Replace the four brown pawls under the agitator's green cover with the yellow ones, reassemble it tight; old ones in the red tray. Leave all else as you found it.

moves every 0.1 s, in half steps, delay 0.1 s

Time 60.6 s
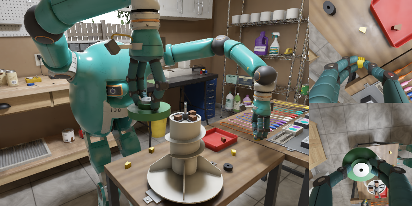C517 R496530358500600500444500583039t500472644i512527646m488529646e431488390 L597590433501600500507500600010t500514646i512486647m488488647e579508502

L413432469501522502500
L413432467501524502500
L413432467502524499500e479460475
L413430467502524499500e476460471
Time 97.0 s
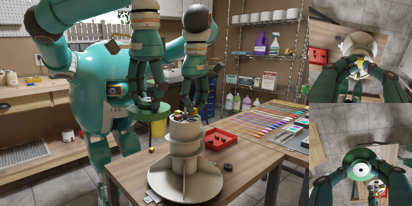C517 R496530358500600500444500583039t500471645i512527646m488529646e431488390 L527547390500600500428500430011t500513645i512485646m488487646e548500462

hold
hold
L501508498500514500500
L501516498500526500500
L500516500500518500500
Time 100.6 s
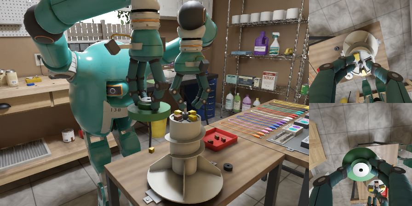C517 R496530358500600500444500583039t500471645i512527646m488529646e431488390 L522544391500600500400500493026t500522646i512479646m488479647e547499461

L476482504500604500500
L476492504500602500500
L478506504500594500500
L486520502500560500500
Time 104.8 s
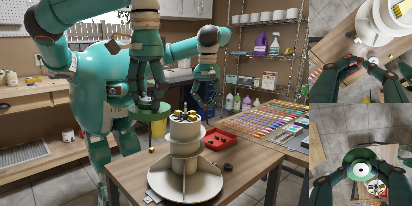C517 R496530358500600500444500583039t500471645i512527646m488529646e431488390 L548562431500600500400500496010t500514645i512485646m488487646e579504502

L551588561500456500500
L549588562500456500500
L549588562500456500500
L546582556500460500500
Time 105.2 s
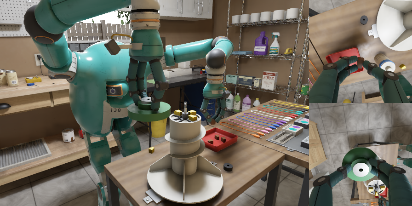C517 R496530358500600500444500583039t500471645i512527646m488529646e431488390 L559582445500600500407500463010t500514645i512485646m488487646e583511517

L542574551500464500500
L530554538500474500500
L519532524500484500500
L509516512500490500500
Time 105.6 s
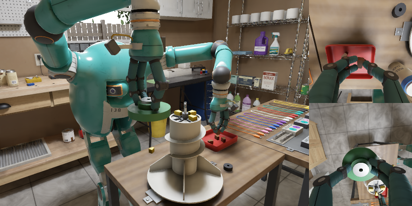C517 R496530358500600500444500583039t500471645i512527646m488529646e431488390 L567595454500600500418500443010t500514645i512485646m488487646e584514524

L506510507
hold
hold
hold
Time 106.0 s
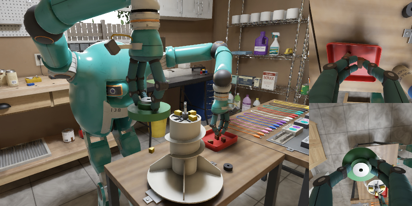C517 R496530358500600500444500583039t500471645i512527646m488529646e431488390 L568598456500600500420500440010t500514645i512485646m488487646e584515526

L499522498
L501544498e500514485
L501550498e500516485
L500542500t500493497i500507497m500505498e501516487
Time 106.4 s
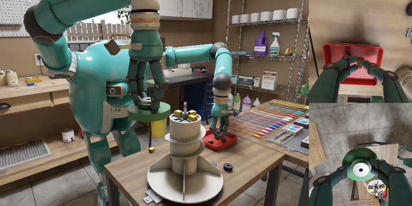C517 R496530358500600500444500583039t500471645i512527646m488529646e431488390 L568603456500600500420500440010t500514645i512485646m488487646e584517524

L499528502t500498499i500502499m500502499
Lt500501500i500499500m500499500
Lt500502500i500498500m500498500
Lt500503500i500497500m500496500
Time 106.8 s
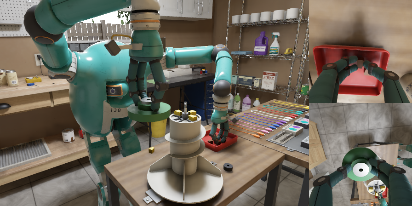C517 R496530358500600500444500583039t500471645i512527646m488529646e431488390 L568608455500600500420500440012t500515645i512485646m488487646e584519523

Lt500504500i500496500m500495500
Lt500506500i500495500m500494500
Li500497500
hold
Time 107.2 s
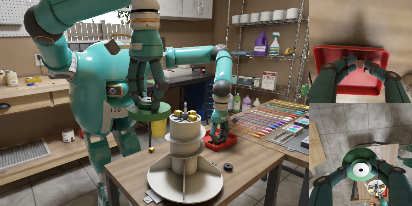C517 R496530358500600500444500583039t500471645i512527646m488529646e431488390 L568608456500600500420500440022t500520645i512480646m488481646e584519523

hold
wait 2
L500498500
L500486500
L500468500
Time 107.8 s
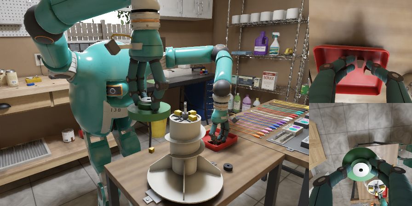C517 R496530358500600500444500583039t500471645i512527646m488529646e431488390 L568608456500600500420500440025t500522645i512479646m488480646e584519523

L500446500
L498428501t500501500i500499500m500499500
L485410498500506500500
L464404497502516499500
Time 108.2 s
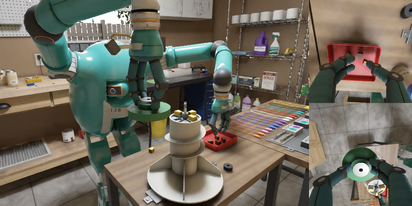C517 R496530358500600500444500583039t500471645i512527646m488529646e431488390 L567592455500600499419500441027t500523645i512479646m488479646e584512526

L433428495502532499500
L402460490500546500500e496484462
L389486488500552500500e497494441
L385498489501554502500e493502427
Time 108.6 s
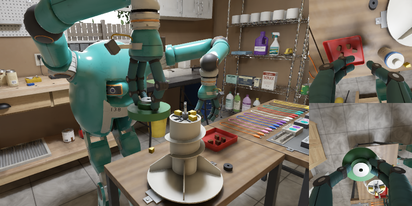C517 R496530358500600500444500583039t500471645i512527646m488529646e431488390 L548581453501600499405501469027t500523645i512479646m488479646e583509519

L383504489502554501500e491510418
L383500487500556500500e482510406
L385500487500556500500e474508401
L386504490501554502500e463508398
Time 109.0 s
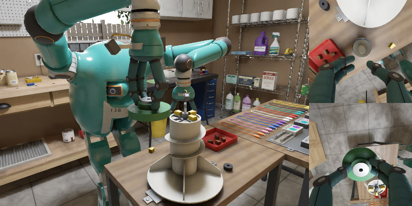C517 R496530358500600500444500583039t500471645i512527646m488529646e431488390 L522581451501600500401501511027t500523645i512479646m488479646e579511499

L390518489501552502500
L400538489501546502500
L430560493501532502500
L462576497500518500500
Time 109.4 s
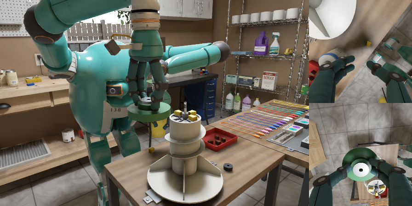C517 R496531358500600500444500583039t500471645i512527646m488529646e431488390 L501589450500600500410500544027t500523645i512479646m488479646e569518478

L485564500
L496542499499502502500
L500524500
L502512501
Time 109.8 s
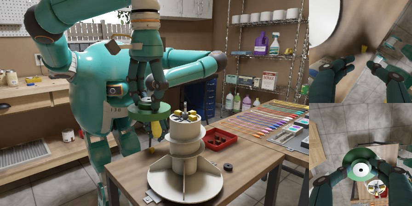C517 R496530358500600500444500583039t500471645i512527646m488529646e431488390 L499600450500600500412500547027t500523645i512479646m488479646e567525476

L502504499
Le497492497
hold
hold
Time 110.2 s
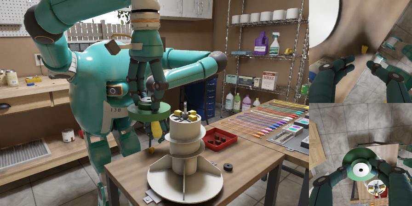C517 R496531358500600500444500583039t500471645i512527646m488529646e431488390 L499600449500600500412500547027t500523645i512479646m488479646e567525476

L486508487
L473518474t500496499i500503499m500502499
L474526478500502500500t500500501i500499500m500499500
L484528486t500499500i500500501m500500501
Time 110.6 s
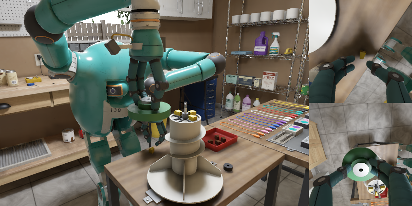C517 R496530358500600500444500583039t500471645i512527646m488529646e431488390 L494604446500600500412500547024t500521645i512480646m488479646e563528471

L494530491t500501501i500499501m500500501
L497528497t500496500i500503500m500503500
L500518500t500495500i500506500m500505500
Lt500494500m500505500
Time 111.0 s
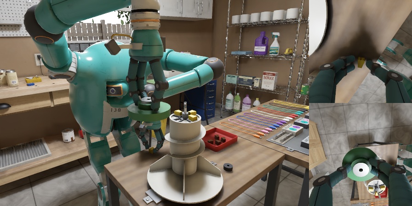C517 R496530358500600500444500583039t500471645i512527646m488529646e431488390 L493609445500600500412500547024t500520646i512480647m488480647e562531470

Lt500495500i500505500m500505500
Lt500495500i500506500m500505500
Lt500494500i500506500m500505500
Lt500499500i500501500m500505500
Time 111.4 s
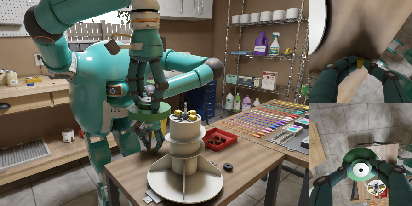C517 R496530358500600500444500583039t500471645i512527646m488529646e431488390 L494609445500600500412500547013t500515646i512485647m488485647e562532470

Lt500496498i500503498m500502499
Lt500493497i500506497m500504498
Lt500490496i500507497m500505498
L500498500m500505498
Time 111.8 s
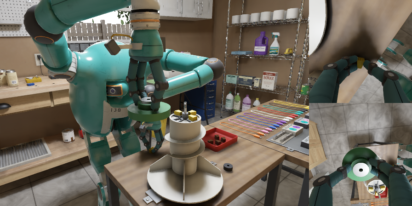C517 R496530358500600500444500583039t500471645i512527646m488529646e431488390 L494609444500600500412500547011t500514646i512486647m488486647e562531470

L498488501i500507498
L500476500m500506498
L501452498
L505430488500502500500
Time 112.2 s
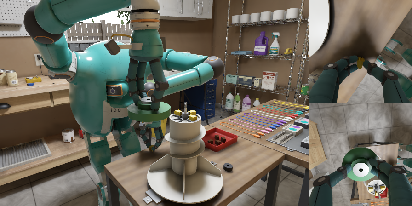C517 R496530358500600500444500583039t500471645i512527646m488529646e431488390 L494603444500600500412500547011t500514646i512485647m488486647e563528470

L513410470500506500500
L519400454502508499500
L523394444502510499500e497432503
L522394443500512500500e495436503
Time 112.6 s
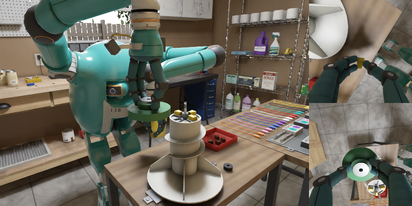C517 R496530358500600500444500583039t500471645i512527646m488529646e431488390 L497582435500600500415500552011t500514646i512485647m488487647e563514471

L522396443500512500500e492446502
L525396444500512500500e487450499
L524394442500510500500e482450496
L522396443500510500500e479456491
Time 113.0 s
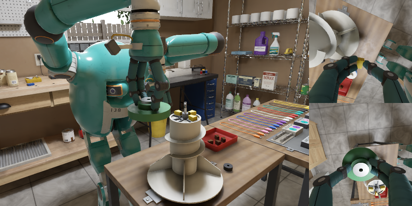C517 R496531358500600500444500583039t500471645i512527646m488529646e431488390 L502562424500600500419500559011t500514646i512485647m488487647e561505471

L522396443500512500500e469458485
L526400440500512500500e465456484
L528404435499512498500
L529414430499512498500e446454477
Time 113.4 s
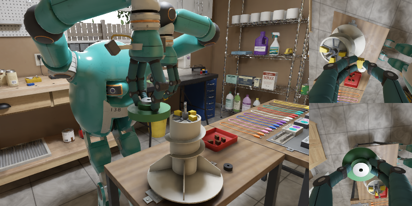C517 R496531358500600500444500583039t500471645i512527646m488529646e431488390 L507539411499600500425499566011t500514646i512485647m488487647e555496469

L533454419500510500500e443470471
L534500417498508501500
L526552442498506499500
L515586471
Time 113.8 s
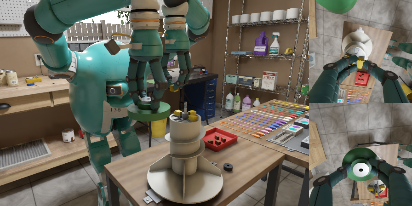C517 R496530358500600500444500583039t500471645i512527646m488529646e431488390 L514535393500600501430500571011t500514646i512485647m488487647e543492461

L506576490
L501550498
L500526500500500500500
L500514500
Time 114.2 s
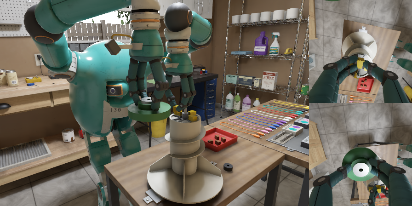C517 R496530358500600500444500583039t500471645i512527646m488529646e431488390 L515546392500600500430500572011t500514646i512485647m488487647e545498460

L500506500
hold
hold
L498510499500504500500
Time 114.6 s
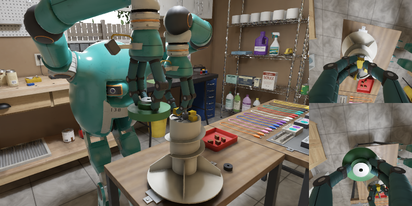C517 R496530358500600500444500583039t500471645i512527646m488529646e431488390 L515547392500600500430500572011t500514646i512485647m488487647e545499460

L496518499500510500500
L498516501
L502510501
L502508501
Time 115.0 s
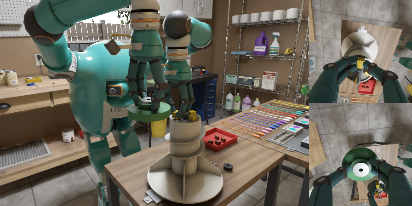C517 R496530358500600500444500583039t500471645i512527646m488529646e431488390 L515551392500600500434500575011t500514646i512485647m488487647e546501460

L502508501
L502506501
L502506501
L502506501
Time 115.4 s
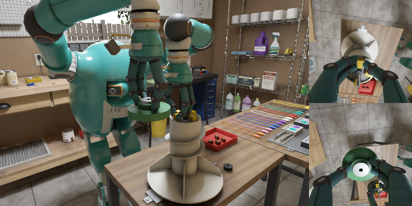C517 R496530358500600500444500583039t500471645i512527646m488529646e431488390 L515552392500600500433500575011t500514646i512485647m488487647e547501460

L500506500
hold
hold
L500504500t500491496i500509497m500506497
L500502500t500488495i500512496m500509497
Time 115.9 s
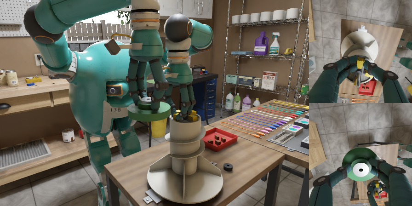C517 R496530358500600500444500583039t500471645i512527646m488529646e431488390 L515552392500600500433500575010t500514646i512486647m488487647e547501460

L501502498t500487494m500509496
L503502497
L504502499500494500500
L502502501500492500500
